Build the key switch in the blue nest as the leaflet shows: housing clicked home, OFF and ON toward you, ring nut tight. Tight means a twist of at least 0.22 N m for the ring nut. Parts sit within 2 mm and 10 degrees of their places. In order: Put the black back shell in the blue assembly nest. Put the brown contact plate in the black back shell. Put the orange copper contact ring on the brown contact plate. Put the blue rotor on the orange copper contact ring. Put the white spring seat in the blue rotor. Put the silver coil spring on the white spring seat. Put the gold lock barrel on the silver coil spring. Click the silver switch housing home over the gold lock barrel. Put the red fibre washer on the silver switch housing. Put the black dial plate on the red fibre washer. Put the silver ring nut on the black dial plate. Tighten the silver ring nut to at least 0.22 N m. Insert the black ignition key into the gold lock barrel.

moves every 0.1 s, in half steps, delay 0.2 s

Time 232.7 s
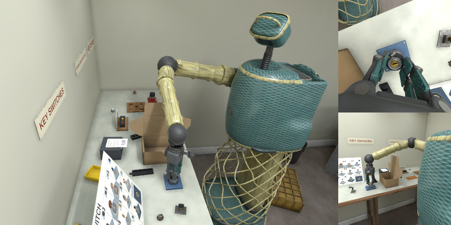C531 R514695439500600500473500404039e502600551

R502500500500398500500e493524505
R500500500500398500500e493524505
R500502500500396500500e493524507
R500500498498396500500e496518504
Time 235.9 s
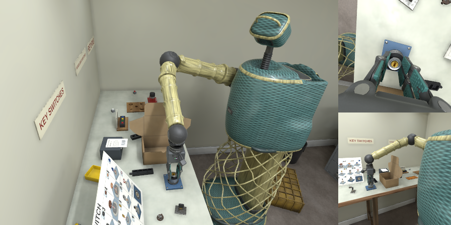C531 R514695438500600500400500508032e506589548

R502504500500608498500
R502504500500608498500e522464480
R502504500500610498500e524464478
R502504500500614498500e528462477
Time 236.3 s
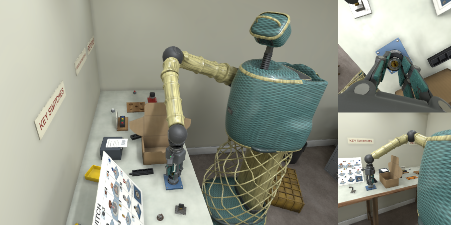C531 R514695438500600499429500570032e509583545

R500504500502608500500e531462475
R500504500502570500500
R500504500500526500500
hold
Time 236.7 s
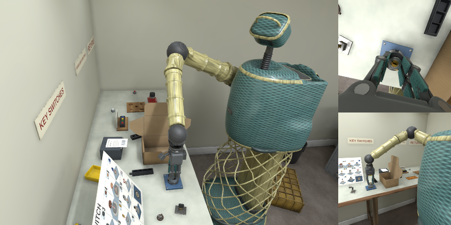C531 R515695438500600500498500600032e515574540

hold
hold
hold
hold
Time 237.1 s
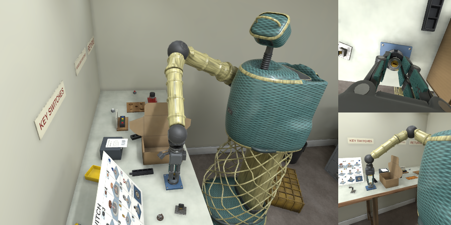C531 R515695438500600500499500600032e516574540

R500502500500498500500
R500500500500498500510
R500500500500498500508
hold
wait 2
